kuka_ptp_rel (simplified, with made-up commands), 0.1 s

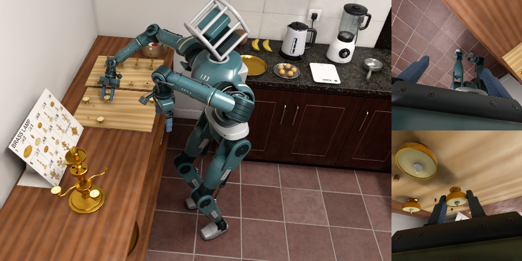R joints 79 74 -115 70 -39 44 97, 472 -485 53, 36 41 -84, -75 66 0, 40. L joints 147 47 -119 105 129 -97 50, 382 228 443, 0 0 -100, 0 -100 0, 110. Torso joints 425. Base. Camera 750 1256 1407, -33 -65 -68, -91 41 4

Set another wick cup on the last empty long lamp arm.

R: PTP_REL {A1 2.95, A2 0.37, A3 -0.80, A4 5.12, A5 -4.96, A6 -1.43, A7 6.36}
R: GRIP(30.5)
